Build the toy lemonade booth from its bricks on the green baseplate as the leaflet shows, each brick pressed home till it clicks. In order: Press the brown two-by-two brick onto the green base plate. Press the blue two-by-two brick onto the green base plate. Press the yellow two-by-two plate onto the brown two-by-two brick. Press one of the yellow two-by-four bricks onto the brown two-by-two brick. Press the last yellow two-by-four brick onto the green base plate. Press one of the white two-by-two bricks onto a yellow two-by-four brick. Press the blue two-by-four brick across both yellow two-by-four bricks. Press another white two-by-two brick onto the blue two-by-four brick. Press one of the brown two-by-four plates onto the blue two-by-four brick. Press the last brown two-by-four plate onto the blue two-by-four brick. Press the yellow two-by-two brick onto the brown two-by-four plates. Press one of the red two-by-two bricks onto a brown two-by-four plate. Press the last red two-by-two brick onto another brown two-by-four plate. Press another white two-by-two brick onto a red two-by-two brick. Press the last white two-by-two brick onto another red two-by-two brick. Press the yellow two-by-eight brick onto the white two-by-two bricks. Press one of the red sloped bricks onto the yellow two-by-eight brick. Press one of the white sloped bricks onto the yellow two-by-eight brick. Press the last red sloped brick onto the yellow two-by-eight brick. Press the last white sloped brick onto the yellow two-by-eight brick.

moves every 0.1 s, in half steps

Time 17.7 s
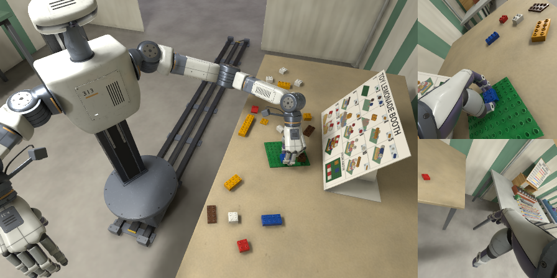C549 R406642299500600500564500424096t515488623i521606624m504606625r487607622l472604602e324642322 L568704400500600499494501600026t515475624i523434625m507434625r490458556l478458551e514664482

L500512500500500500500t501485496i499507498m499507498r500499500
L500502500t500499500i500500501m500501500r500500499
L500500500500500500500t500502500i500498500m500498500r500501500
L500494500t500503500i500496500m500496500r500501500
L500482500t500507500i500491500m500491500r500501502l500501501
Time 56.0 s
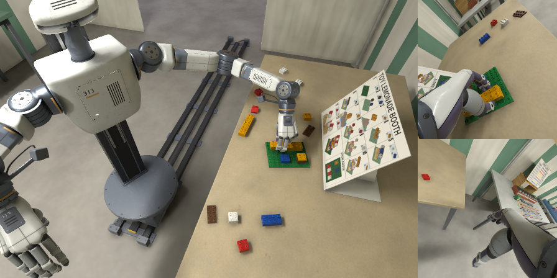C549 R407642299500600500564500424096t515488623i521606624m504606625r487607622l472604602e324642322 L564702416498600499500501600025t515473624i524433625m507432625r490457556l478458551e513659499

L500516500
L500526500
L500540500
L500550500
L500548500
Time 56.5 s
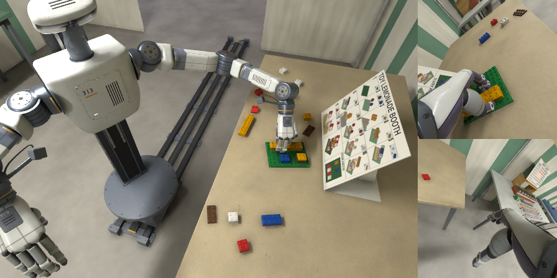C549 R406641299500600500564500424096t515488623i521606624m504606625r487607622l472604602e324642322 L564704416499600498499502600025t515473624i524433625m507432624r490457556l478458551e513660499

hold
hold
hold
hold
L500554500504500505500t505462484i497519494m499516494
L500558500506500506500t505461483i497520493m499517493
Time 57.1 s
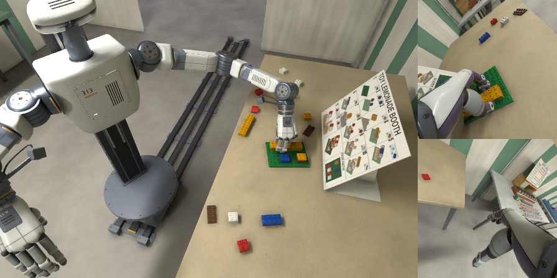C549 R406641299501600500564499424096t515488623i521606624m504606625r487607622l472604602e324642322 L564704416499600499499501600025t514473624i524433625m507432624r490457556l478458551e513660498

L500560500
L500560500504502505500
hold
hold
L502532501t504469489i499515496m499513496
